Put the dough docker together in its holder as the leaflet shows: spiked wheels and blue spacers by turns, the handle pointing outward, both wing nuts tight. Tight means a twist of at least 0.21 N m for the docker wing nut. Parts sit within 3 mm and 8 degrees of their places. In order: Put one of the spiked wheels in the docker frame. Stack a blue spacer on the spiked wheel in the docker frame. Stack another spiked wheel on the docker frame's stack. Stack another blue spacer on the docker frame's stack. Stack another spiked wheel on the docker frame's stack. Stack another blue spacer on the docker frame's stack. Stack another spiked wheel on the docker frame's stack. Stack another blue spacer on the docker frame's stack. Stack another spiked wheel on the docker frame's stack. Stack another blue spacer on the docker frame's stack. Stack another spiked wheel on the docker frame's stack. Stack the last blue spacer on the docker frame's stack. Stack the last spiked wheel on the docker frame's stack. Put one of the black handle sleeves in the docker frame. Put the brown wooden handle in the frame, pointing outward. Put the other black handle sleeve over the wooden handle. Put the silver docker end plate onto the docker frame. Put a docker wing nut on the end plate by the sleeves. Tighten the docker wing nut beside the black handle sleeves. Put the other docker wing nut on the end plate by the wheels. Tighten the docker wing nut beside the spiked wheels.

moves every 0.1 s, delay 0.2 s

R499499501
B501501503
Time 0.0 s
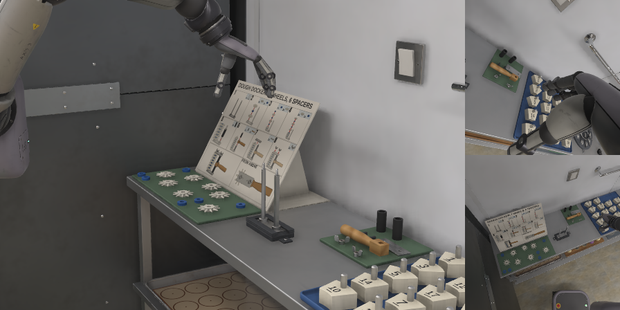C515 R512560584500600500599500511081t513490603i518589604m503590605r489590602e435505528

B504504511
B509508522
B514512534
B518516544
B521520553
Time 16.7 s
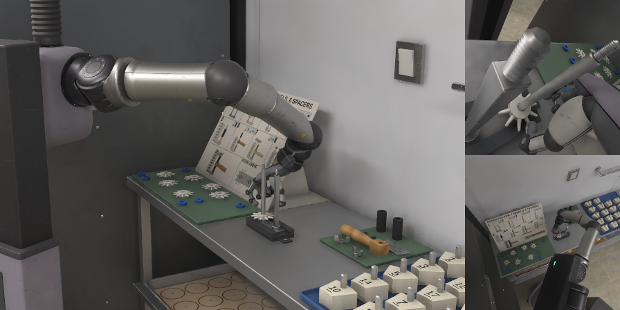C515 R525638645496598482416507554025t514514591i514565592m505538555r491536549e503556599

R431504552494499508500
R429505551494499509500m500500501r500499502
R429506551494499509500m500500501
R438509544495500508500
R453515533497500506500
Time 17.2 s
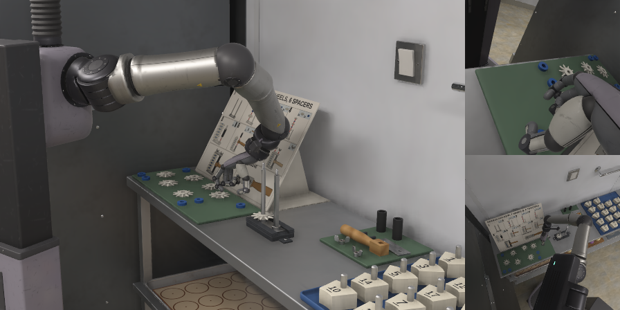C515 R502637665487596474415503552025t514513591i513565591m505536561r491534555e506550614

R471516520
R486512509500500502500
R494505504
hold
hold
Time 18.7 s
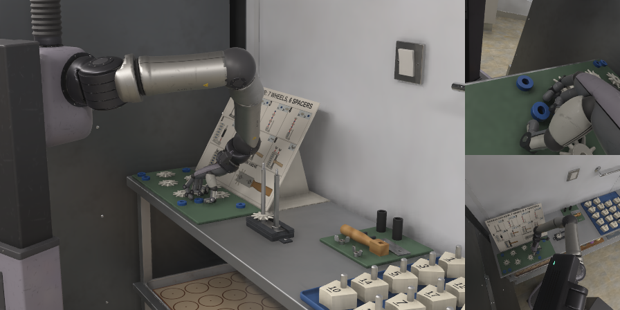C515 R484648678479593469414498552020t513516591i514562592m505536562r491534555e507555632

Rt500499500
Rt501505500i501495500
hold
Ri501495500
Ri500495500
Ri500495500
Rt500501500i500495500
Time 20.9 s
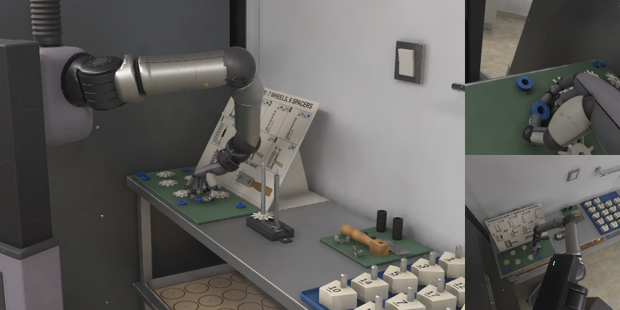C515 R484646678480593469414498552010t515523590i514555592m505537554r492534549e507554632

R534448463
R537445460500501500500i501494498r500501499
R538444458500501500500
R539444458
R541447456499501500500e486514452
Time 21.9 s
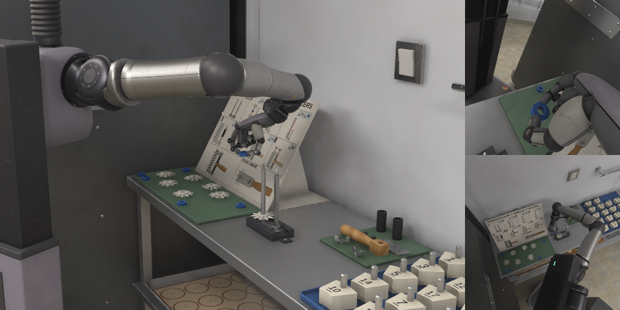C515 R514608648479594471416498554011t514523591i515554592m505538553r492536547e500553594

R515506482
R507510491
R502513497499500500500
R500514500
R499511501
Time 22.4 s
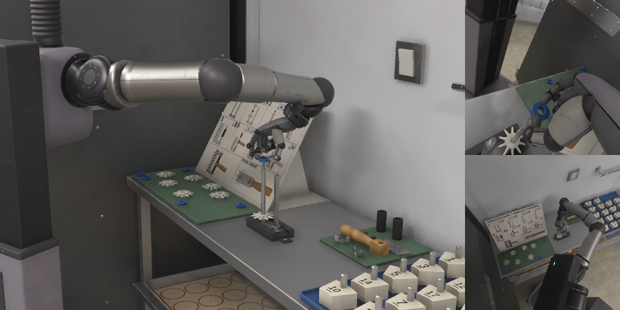C515 R523610638479593471416498555011t514523591i514554592m505538553r492536547e500555593

hold
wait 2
R499499500
hold
R499501500
R498505500499500499500
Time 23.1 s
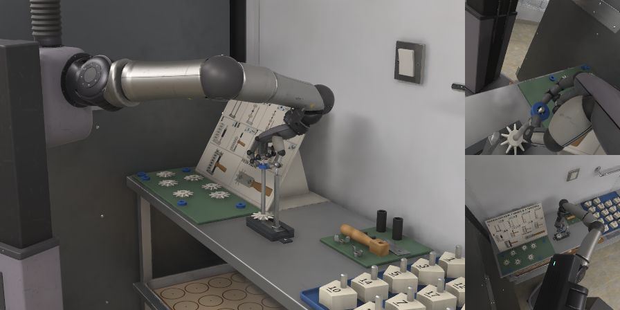C515 R524613638479593470416498555011t514523591i514554592m505538553r492536547e500555594

R498514501498500499500
R499525501
R499537501
R500548500
R499551500
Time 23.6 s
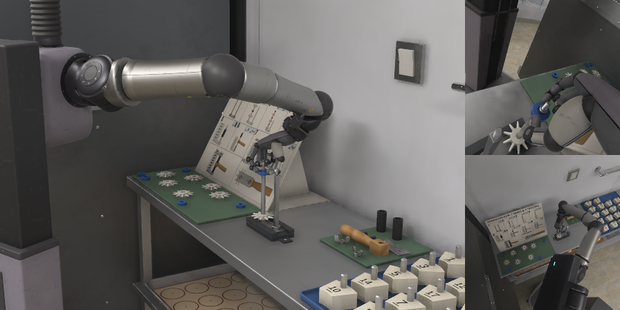C515 R523619638479593469416500555011t514523591i514554592m505538553r492536547e501554596

R499549500
R499540501
R499529501
R499517501
R499508500
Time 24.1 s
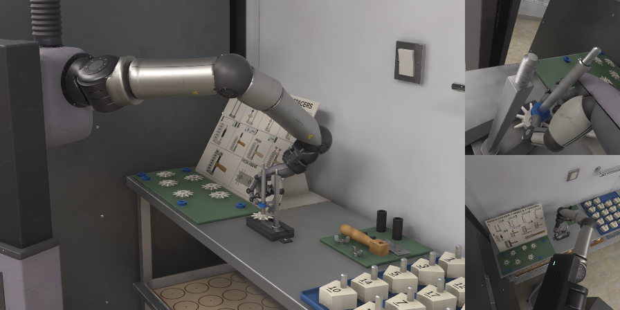C515 R523638638479593468416500555011t514523591i514554592m505538553r492536547e505555606

hold
hold
hold
R499498500t501503499i501496498
Rt500501500i500499500
R499497500t500499500i500501500
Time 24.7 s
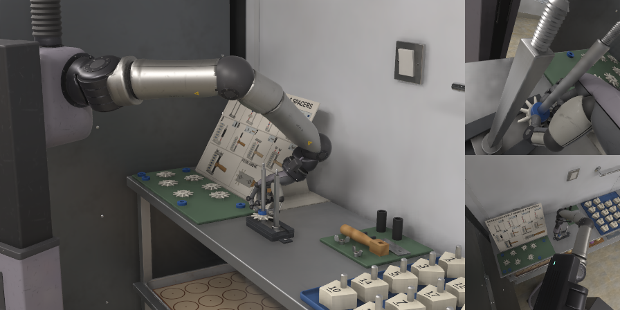C515 R523641638479593469416500555011t514523591i514554592m505538553r492536547e506556608

R500496501t499498500i499502500
R503489507t499496501i499503500
R504482515t499495501i499504500
R491482532501497499500t499489500i499512499m500499504r500499504
R473487547501495498500t499491499i499512499m500500505
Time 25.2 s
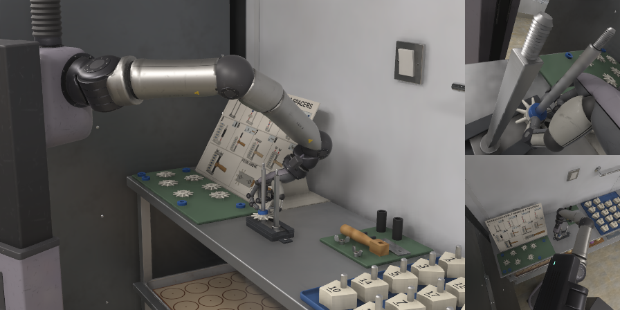C515 R524639639479593469416500555015t514520591i514557592m505538553r492536547e506556608

R454495558502492498500t499493499m500500505r500499504
R443500561503491498500m500500505r500499505
R437503561503490498500t500499500i500501500m500500504
R435504561503491498500m500500504e502492536
R434505561504491498500r500500502
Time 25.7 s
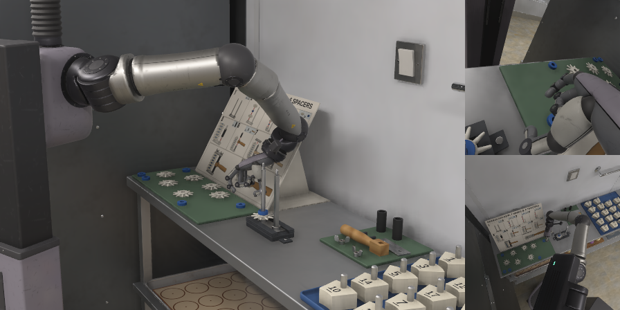C515 R511636659484594469412501547032t512509591i513570591m505537559r492534553e506551615

R434505561504491499500
R435506560504490499500
R437507558504491499500
R449512546503493499500
R464516532502495500500
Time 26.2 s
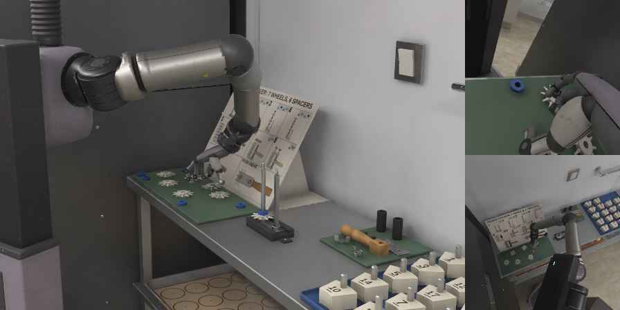C515 R485638683491595471406502534032t512509591i513570591m505537562r492534556e506548634

R481514517
hold
hold
R498501500501500500500
R498500500
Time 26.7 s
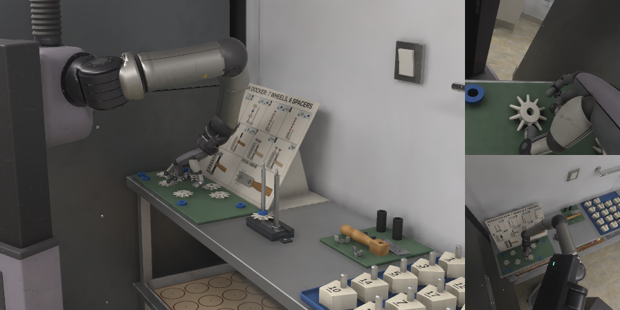C515 R474643694493596473404501529032t512509591i513570591m505537562r492534556e503551648

hold
hold
R500504500500502499500
R501509501500503499500
R501513501
R501513501
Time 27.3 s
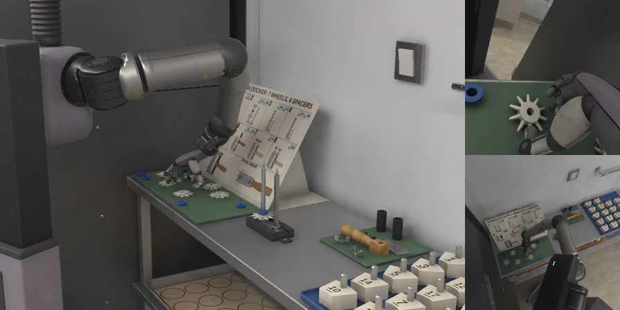C515 R473644694493596473405501530032t512509591i513570591m505537562r492534556e503551648

R500509500
hold
hold
R499500500500500500500
hold
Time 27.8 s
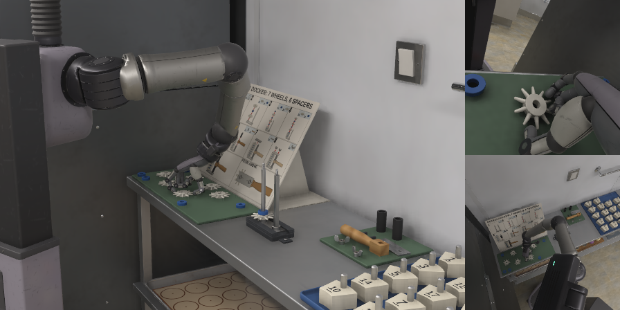C515 R474648694493596473405502531032t513509591i513570591m505537562r492534556e503554649

hold
Rt501505500i500495500
hold
Ri500495500
Rt500504499i500495500
Ri500495500
Rt500503500i500495500
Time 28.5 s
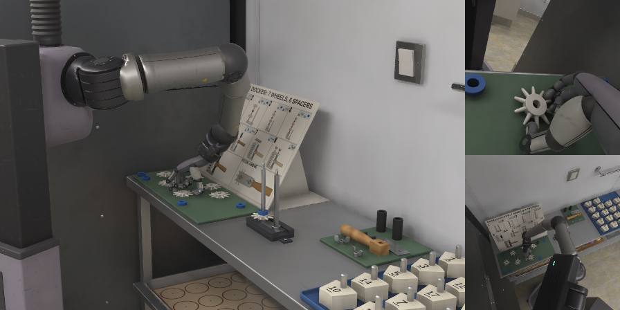C515 R474648694493596473405501531025t513514591i513565591m505537562r492534556e503554649

Rt500501500i500497500
Rt500499500i500498499r500500499
Rt500501500i500498499m500500497r500500497
Rt500502499
Rt500504499i500496499
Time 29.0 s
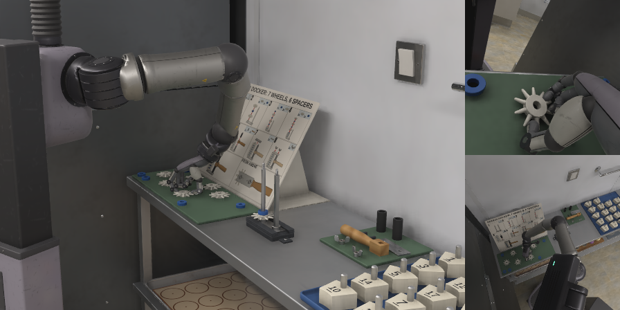C515 R474648694493596473405501531022t513515591i514561591m505537562r492534555e503554649

Rt501504499m500500497r500500498
Ri501495499r500500498
Rt501504499m500500497r500500498
Rm500500497r500500498
Rr500501498
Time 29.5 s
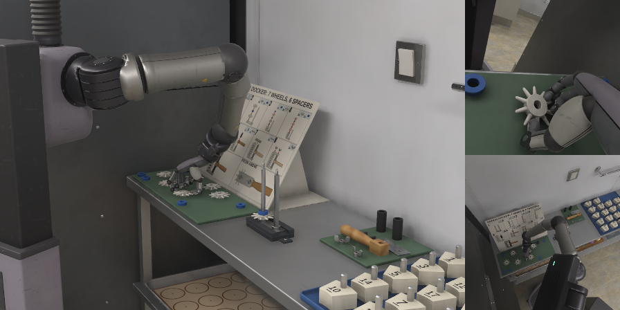C515 R474648694493596473405501531019t514517590i514560591m505537557r492534551e503554649

R499498499
R502488496
R508477490
R522464476501500500500i500495499m500500499r500501499
R534456461502499499500
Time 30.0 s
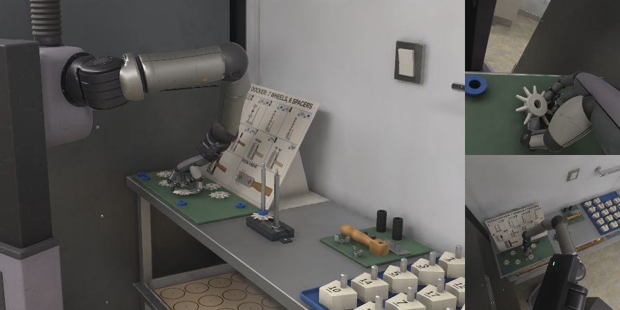C515 R474647694493596473405501531018t514518590i514560591m505537555r492535549e504554649

R544452450502499499500
R547450446502499499500
R548449445502499499500e496490425
R549449445
R549450444501499499500
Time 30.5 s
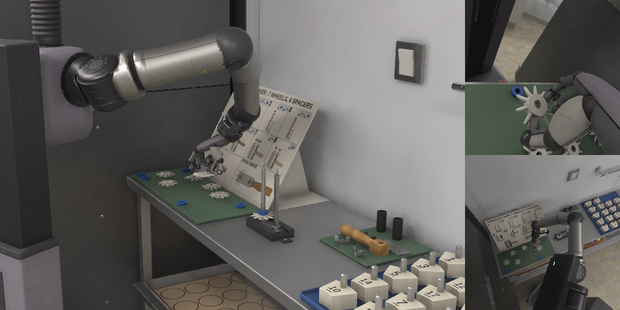C515 R491628677494597477405502531018t514518590i514560592m505537554r492536548e506543627

R550453443501499499500
R552462441501499499500
R553473440501499499500
R547486447501499499500
R537496458
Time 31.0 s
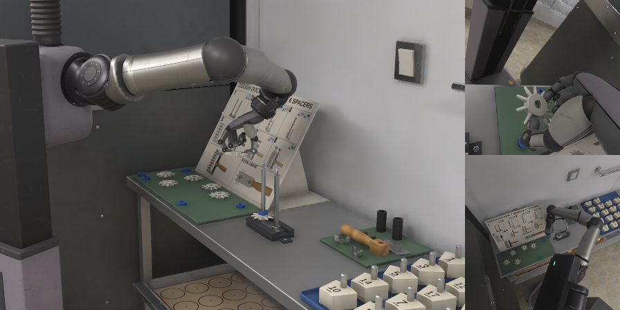C515 R512610654496598480405502530018t514518590i514560592m505537554r492536548e501546600

R523505473
R512510486
R505514494
R501515498
R500511500
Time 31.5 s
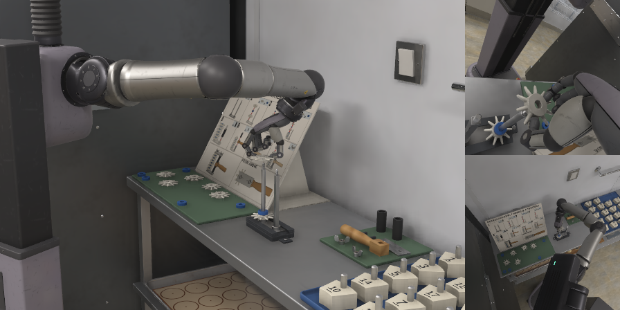C515 R524610640496598482404502529018t514518590i514560592m505537554r492536548e499554592

Rt499502499
hold
hold
hold
R500500499504499499500e497518491
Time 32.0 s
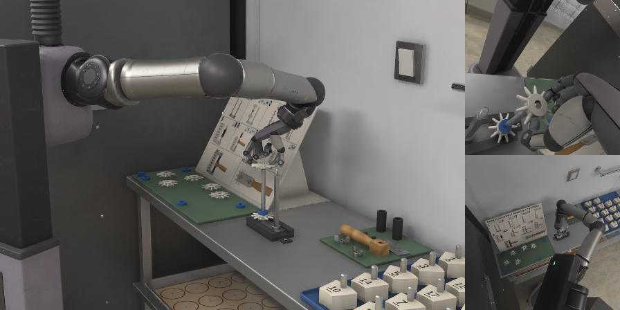C515 R524614640496598481404502529018t514518590i514560592m505537554r492536548e500553593

R500503499507499499500
R500509499507500499500
R499516500e499512496
R499531501e505495507
R499545501
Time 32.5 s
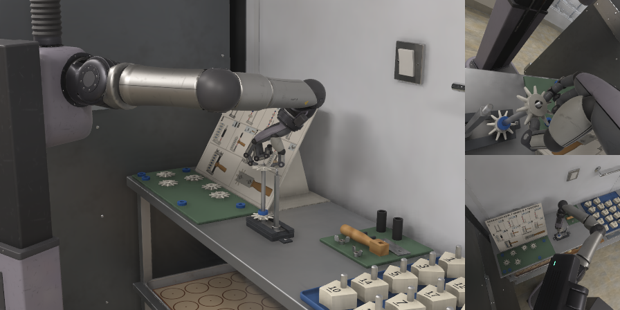C515 R525615640497599487404501529017t514518590i514560592m505537554r492536548e499560590

R499553501
R499554501
R499543501
R499530500
R500516500
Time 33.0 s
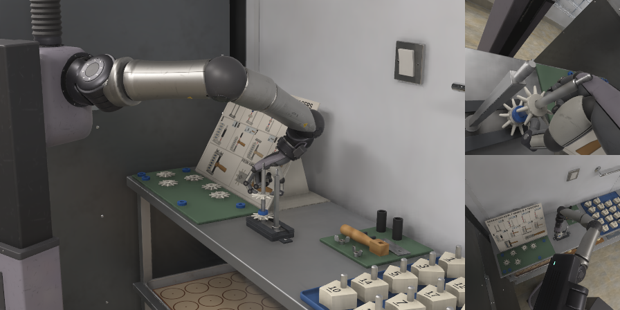C515 R525634640497599487404501529017t514518590i514559592m505537554r492536548e502555597

hold
hold
hold
hold
R499499500t499501500i500497499
Rt500499500i500499500
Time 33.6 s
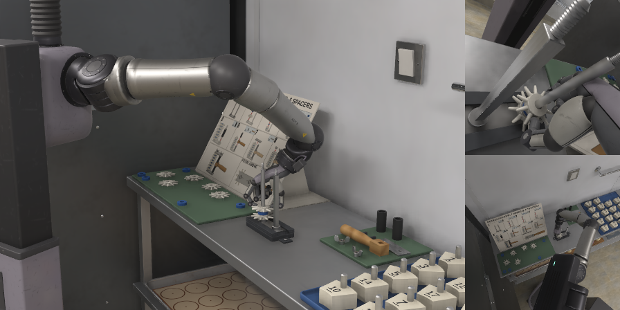C515 R525640640497599487404501529017t514518590i514559592m505537554r492536548e504555602

R499498500t500498500i500501500
R499497501t500497500i500503500
R500490504t499496500i499504500
R500483509
R493479522499499501500
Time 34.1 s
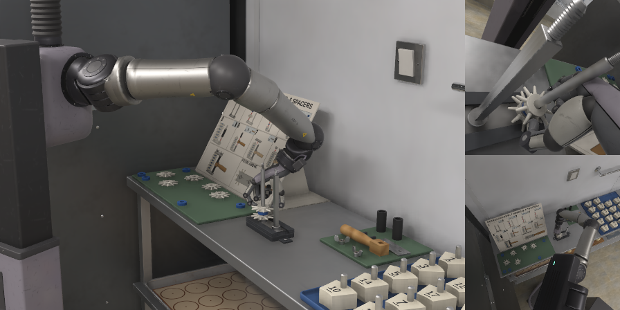C515 R525639640497599487404501529020t514516590i514561592m505537554r492536548e504555601

R482481533497498501500i500501500m500499503r500499503
R464489540495498502500t500501500m500500505r500499504
R447499540493497503500m500499506r500499505
R436506537492497503500m500500505r500499504
R431509536491496504500r500499503
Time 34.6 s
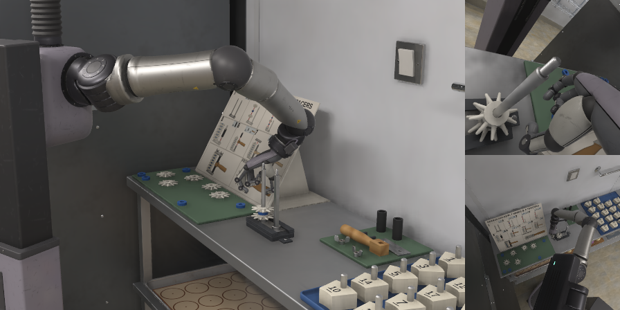C515 R518633651496599484404501527024t513514591i513564592m505537557r492535551e504551605

R430509536491497504500m500500502e505493540
R429510536491497504500r500500501
R430511535491497503500m500500501
R434512533491497503500
R449516525494497502500
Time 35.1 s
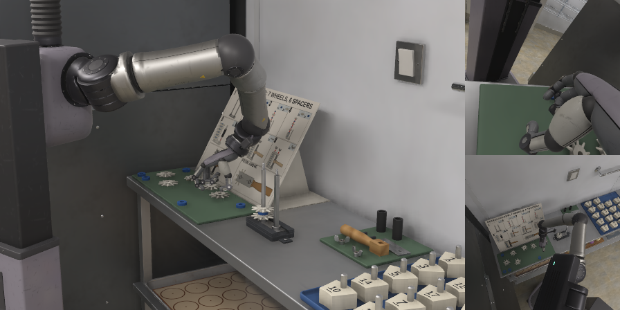C515 R491636665493595471403500522023t514514591i513564592m505536562r492534555e506546620

R466518517
R482515508
R492508503500500501500
hold
hold
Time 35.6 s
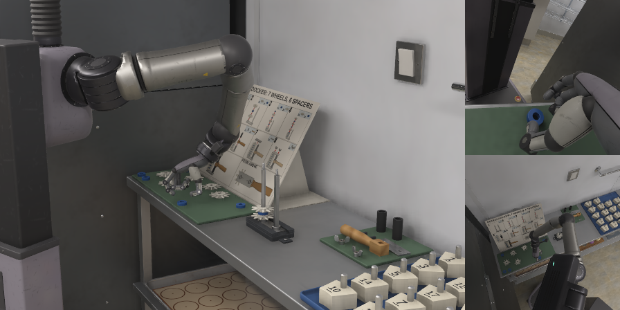C515 R474643673492593463402499519023t513515591i513564592m505536562r492534555e506548638

hold
hold
R499505501t500501500i500498499
R499510501t500504499i501495498m500500498r500500498
R499513501t500501500i500499500m500501500r500500501
R499513500t500503500i500497500m500500499r500500499
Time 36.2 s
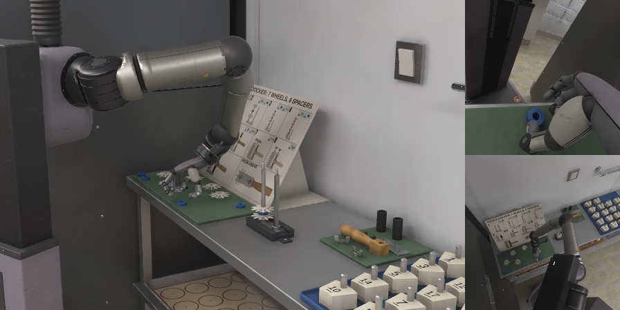C515 R474644673491593464402499519022t513515590i513563591m505536562r492534555e506549639

R499509500t500499501i500502501m500500501r500500501
R499505500t500499500
hold
hold
hold
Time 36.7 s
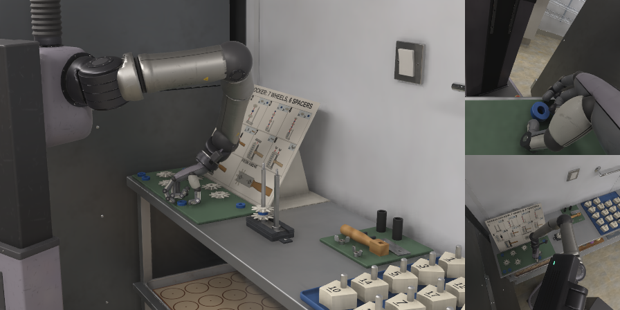C515 R474648673491593463402499519021t513516591i514563591m505536562r492534555e506552641

Rt500505500i500495500
Rt501505500
Ri501495500
Ri501495500
Rt500501500i500495500
Rt500502500i500495500
Rt500499500i500499500
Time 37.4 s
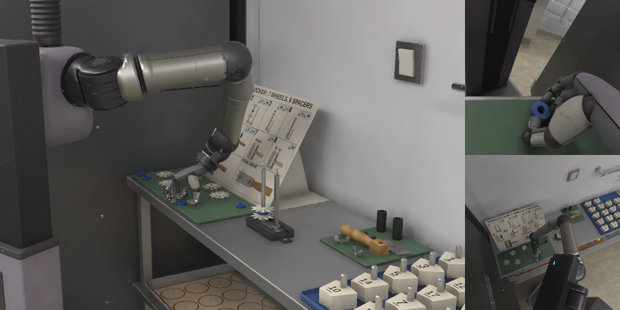C515 R474648673491593464402499519014t514521590i515557592m505536562r492534555e506552641

Rt500501499i500498498m500500499r500500499
Rt500504499i501496498m500500497r500500497
hold
Rt500505499i501495499m500500497
Rm500500497r500500498
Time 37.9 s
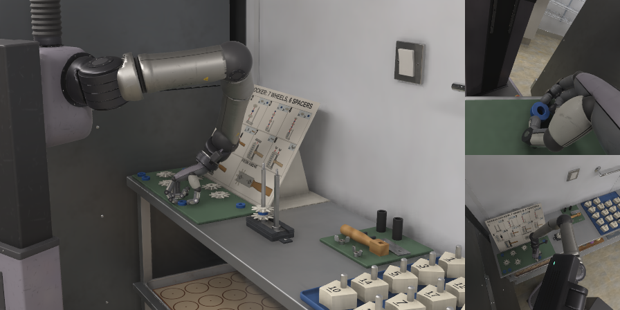C515 R474648673491593464402499519012t514521590i515554591m505536561r492534554e506552641

Ri501494498r500500498
Rm500500497r500500498
hold
Rm500500498r500500498
R500498500m500500498
R502489498
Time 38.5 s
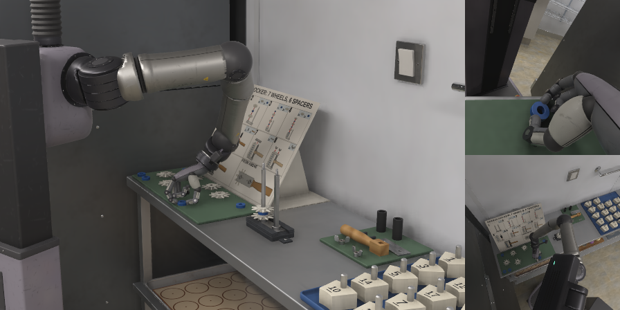C515 R474648673491593464402499519011t514522591i515554592m505537555r492534550e506552641

R507478494m500501498r500501498
R520464485
R533455475
R543449467500499500500
R548446464r500501499
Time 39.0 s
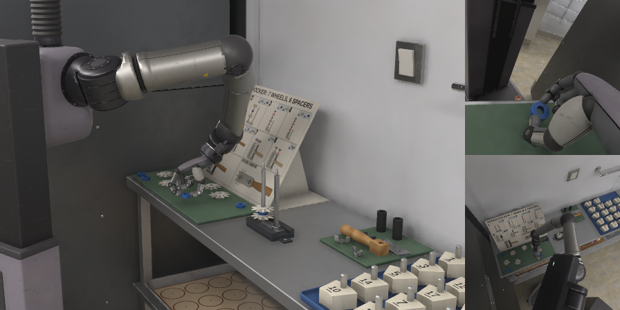C515 R476642672492593464402499519011t514522591i515554592m505537553r492535548e506549636

R549445463499498500500e492486445
R550445463e491492450
R552448462e490496456
R554452460e491499465
R556464458499498500500e494503476
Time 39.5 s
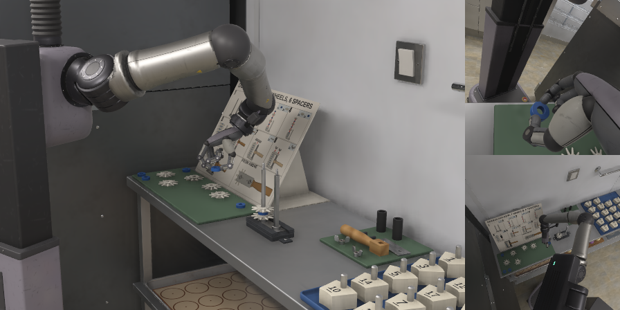C515 R498619656492593464402499518011t514522591i515554592m505538553r492536546e504541614

R556477458
R547490464
R536499474
R521506484
R510510493
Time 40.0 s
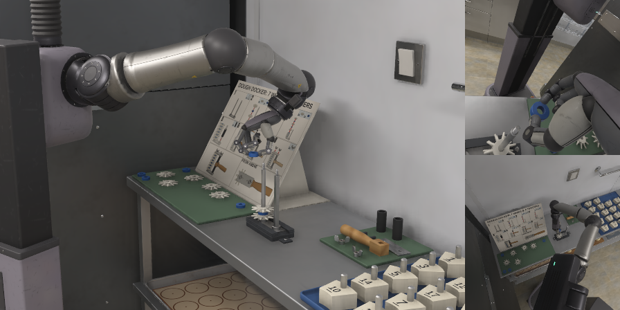C515 R520607640492593465401498517011t514522591i515554592m505538553r492536546e502542603

R503513498499499499500
R500514500
R499511500
hold
hold
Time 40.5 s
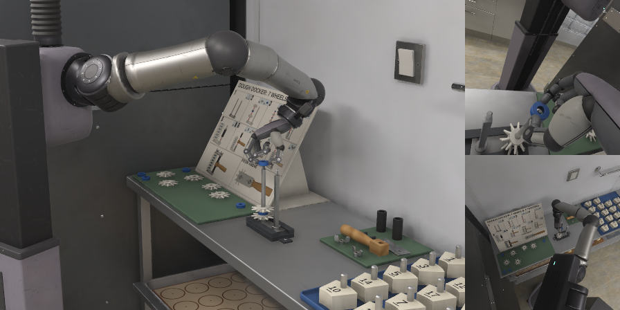C515 R524612638493593463401499516011t514522591i515554592m505538553r492536546e503543605

hold
hold
R499504500
R500511500
R500525500
R500538501
